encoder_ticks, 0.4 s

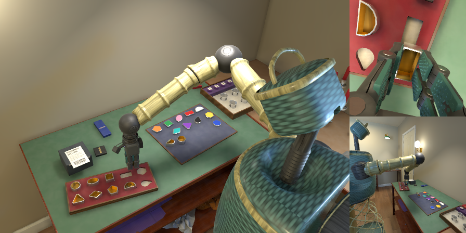R joints 105 19 62 104 99 65 10, 676 59 87, 0 0 -100, 93 -36 0, 25. Torso joints 642. Camera -117 576 1156, 55 -53 -65, -67 -75 4
3237,2267,2752,3230,3174,2785,2166,25,642

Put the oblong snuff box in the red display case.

3225,2246,2752,3212,3170,2777,2172,17,642
